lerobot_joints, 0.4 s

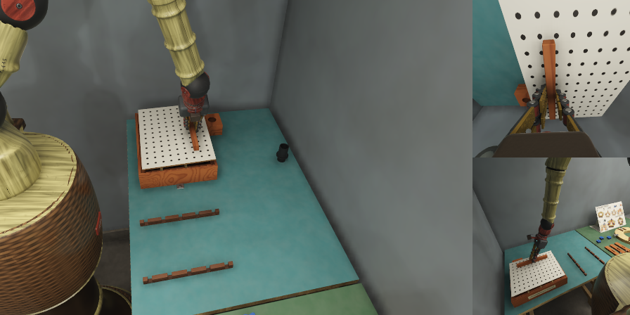R joints -31 37 19 107 81 25 37, 465 395 983, -3 46 -89, -99 -11 -3, 17. Torso joints 409. Base. Camera 432 -581 1743, 15 72 -68, 99 -14 8
{"j1.pos": -30.9, "j2.pos": 36.8, "j3.pos": 18.6, "j4.pos": 106.6, "j5.pos": 81.2, "j6.pos": 24.6, "j7.pos": 36.9, "grip.pos": 13, "t1.pos": 409.4, "forward.pos": 0.0, "left.pos": 0.0, "turn_left.pos": 0.0}

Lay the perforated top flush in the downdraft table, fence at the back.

{"j1.pos": -30.9, "j2.pos": 36.9, "j3.pos": 19.3, "j4.pos": 106.2, "j5.pos": 82.5, "j6.pos": 24.7, "j7.pos": 35.9, "grip.pos": 0, "t1.pos": 409.5, "forward.pos": 0.0, "left.pos": 0.0, "turn_left.pos": 0.0}
